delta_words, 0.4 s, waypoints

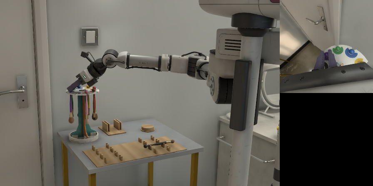R -292 338 1515, -78 60 18, 23 1 97, 13. Camera 1377, 0 23 97, 100 -1 0

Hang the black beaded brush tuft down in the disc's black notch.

R up 2 tipaway 0 open 12
